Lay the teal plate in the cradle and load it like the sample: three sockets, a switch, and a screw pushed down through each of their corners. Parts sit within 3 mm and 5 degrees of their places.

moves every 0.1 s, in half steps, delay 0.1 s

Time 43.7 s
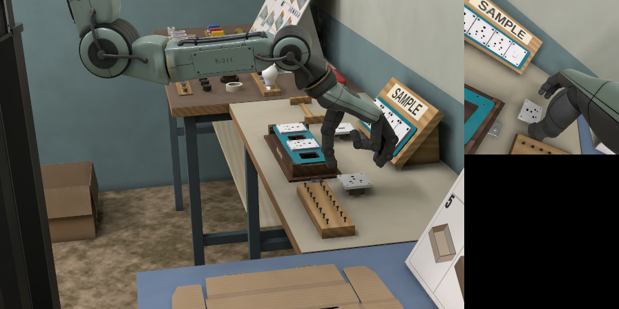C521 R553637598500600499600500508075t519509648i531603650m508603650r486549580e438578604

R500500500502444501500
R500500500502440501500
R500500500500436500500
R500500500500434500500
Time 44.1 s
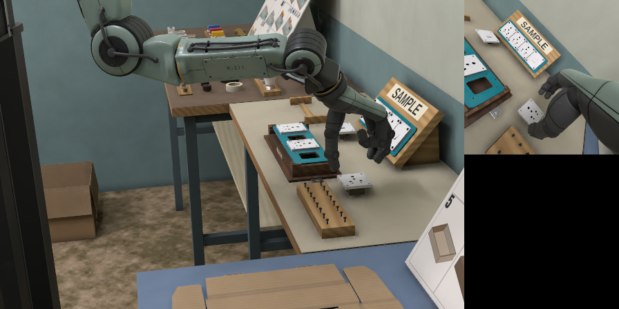C521 R553636598500600500587500549075t519509648i531603650m508603650r486549580e446576600

R500500500501434503500
R501500498501434503500
R501502498501434503500
R500504500501434503500
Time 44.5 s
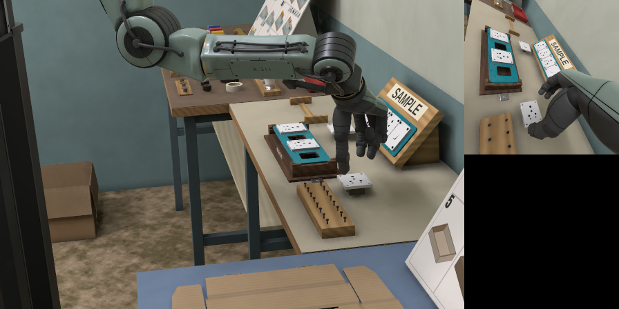C521 R553636597501600500547500588075t519509648i531603650m508603650r486549580e464568593

R500506500499434502500
R500510500499438502500
R500516500499446502500
R499518502499458502500
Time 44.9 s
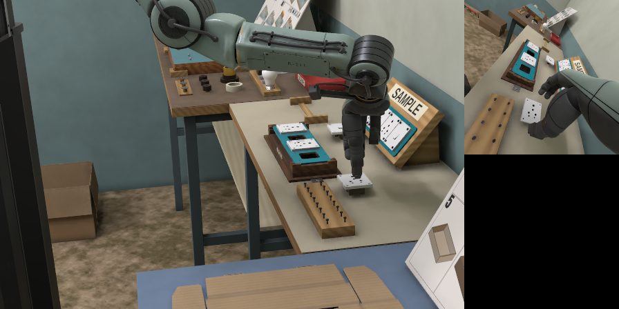C521 R553639597500600500500500600075t519509648i531603650m508603650r486549580e480558589

R499512502499478502500
R500502500
R500498500500500500500
hold
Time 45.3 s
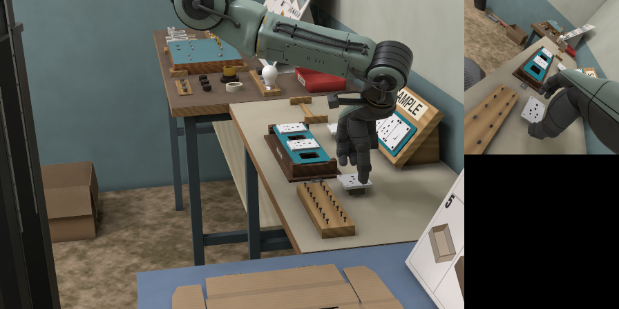C521 R553641598500600500486500599075t519509648i531603650m508603650r486549580e485554589

R500504500
R497514501
R496524503
R497526501500502500500
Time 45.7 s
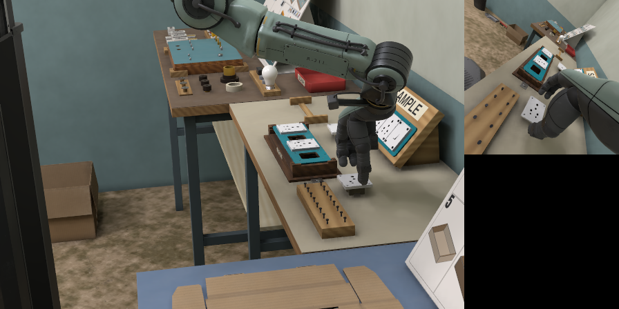C521 R553643598500600500486500599075t519509648i531603650m508603650r486549580e486553589

R500522500
R500512500
hold
hold
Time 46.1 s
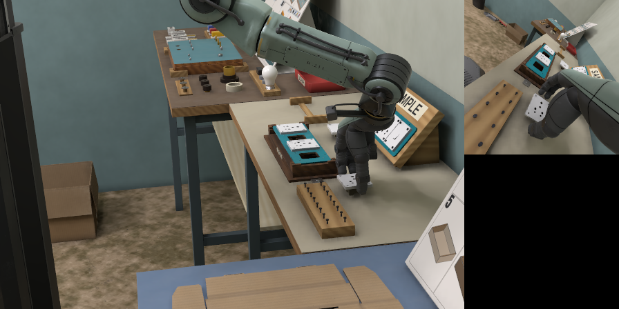C521 R553647598500600500487500599075t519509648i531603650m508603650r486549580e488551588

Rt500502500
Rt500505500i500497500m500496500
Rt500506500i500495500m500495500
Rt500506500m500495500
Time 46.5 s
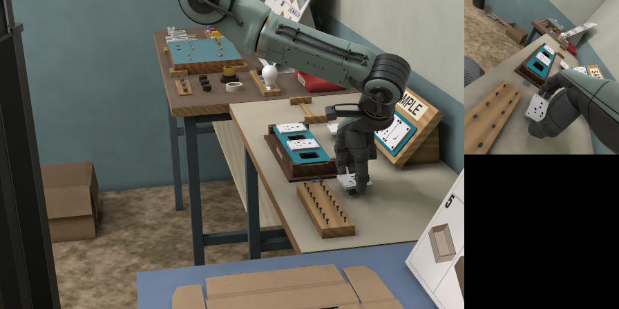C521 R553647598500600500487500599070t519512648i531601650m508601650r486549580e488552588

Rt500504500i500495500m500495500
Rt500503500i500498500m500498500r500500499
Rt501515499i499492499m500493499r500500497
Rt500500501i500499500m500499500r500499500
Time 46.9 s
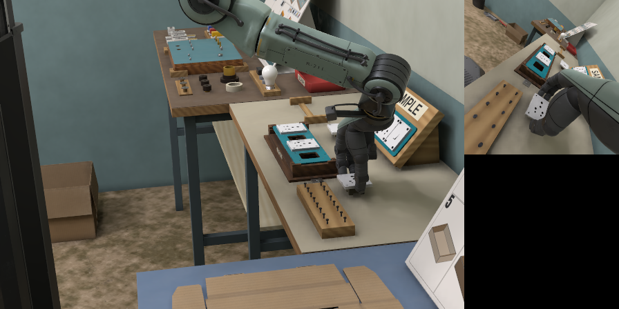C521 R553647598500600500487500599060t520517648i531596650m508596650r486549579e488552588

Rt500510499i499494499m500494499r500500499
Rt501520497i499489499m499490498r500500497
Rt501519497i499491499
R500484500t501515498m500492499r500500497
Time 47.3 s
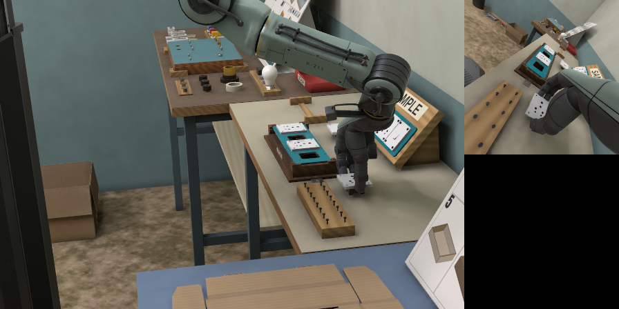C521 R553647598500600500487500599057t519519649i530595650m508595649r486549576e488552588

R500460500t501510499i500494500m500494499r500500497
R499446502500502500500t500506500i500496500m500496500r500500497
R495446511500508500500t500505500i500497500m500497500r500501497
R492450521499514502500t500504500r500501497
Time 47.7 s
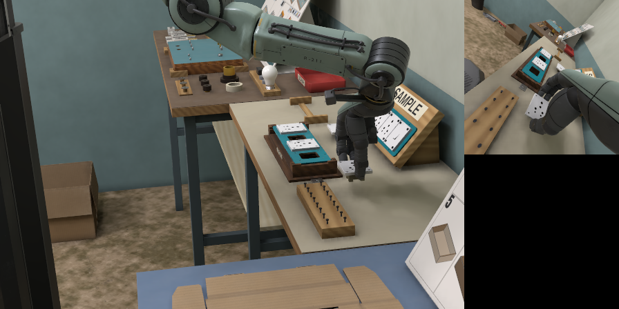C521 R553638598500600500488500599058t519518649i531595650m508595650r486549573e483556590

R491452527499518502500t500503500i500498500m500498500r500501499
R490456535499526502500i500499500r500500502
R483470549498538504500t500503500m500499500r500500503
R476480564497548505500t500502500r500499504
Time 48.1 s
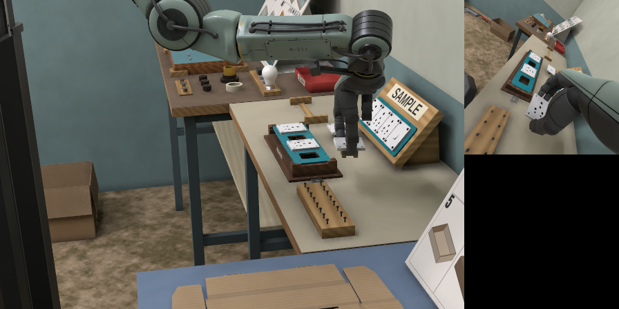C521 R550627606498600498510502599059t519517649i531595650m508595650r486550573e469566595

R472490575497556505500
R471496582497560505500r500500503
R469500581499560506500t500503499
R471500577500560504500t500504499r500500501
